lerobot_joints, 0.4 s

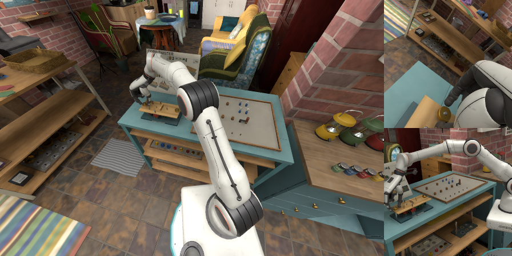R joints -23 42 62 15 65 -80, 698 396 92, -1 -1 -100, 32 95 -1, 19, tips 21 40 176, 21 97 178, 9 63 102, -14 58 90, -31 57 81. Torso joints 434. Base. Head -6 51. Camera 18 150 645, 62 -6 -78, -10 -100 0
{"j1.pos": -23.1, "j2.pos": 41.5, "j3.pos": 61.9, "j4.pos": 15.1, "j5.pos": 65.2, "j6.pos": -79.9, "grip.pos": 14, "thumb_x.pos": 20.8, "thumb_y.pos": 39.8, "thumb_z.pos": 176.5, "index_x.pos": 21.4, "index_y.pos": 96.8, "index_z.pos": 177.8, "middle_x.pos": 9.0, "middle_y.pos": 62.7, "middle_z.pos": 101.9, "ring_x.pos": -13.8, "ring_y.pos": 58.4, "ring_z.pos": 90.0, "little_x.pos": -31.0, "little_y.pos": 56.8, "little_z.pos": 81.1, "t1.pos": 434.3, "forward.pos": 0.0, "left.pos": 0.0, "turn_left.pos": 0.0, "pan.pos": -5.7, "tilt.pos": 51.3}

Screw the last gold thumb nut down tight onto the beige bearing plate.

{"j1.pos": -23.1, "j2.pos": 41.3, "j3.pos": 61.3, "j4.pos": 14.5, "j5.pos": 66.0, "j6.pos": -79.6, "grip.pos": 17, "thumb_x.pos": 21.8, "thumb_y.pos": 34.8, "thumb_z.pos": 176.5, "index_x.pos": 21.4, "index_y.pos": 97.8, "index_z.pos": 177.8, "middle_x.pos": 8.8, "middle_y.pos": 61.5, "middle_z.pos": 105.1, "ring_x.pos": -13.8, "ring_y.pos": 58.4, "ring_z.pos": 93.0, "little_x.pos": -30.0, "little_y.pos": 56.8, "little_z.pos": 83.1, "t1.pos": 434.3, "forward.pos": 0.0, "left.pos": 0.0, "turn_left.pos": 0.0, "pan.pos": -5.8, "tilt.pos": 51.3}
